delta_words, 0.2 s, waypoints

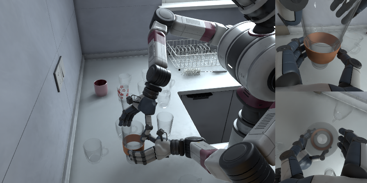R -28 603 675, -42 85 -33, -62 0 78, 96, tips 0 -57 145, 23 56 147, 0 56 147, -23 56 147. L -24 691 670, -96 17 20, 20 0 98, 80, tips 0 50 145, 23 -48 147, 0 -47 147, -23 -42 147. Camera 764, -1 53 85, 100 2 0

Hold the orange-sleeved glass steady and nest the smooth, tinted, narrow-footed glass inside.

R right 18 up 33 away 14 open 30t500485501i500516500m500516500r500516500 L right 0 cw 1 open 5t500503500i500497500m500497500r500497500
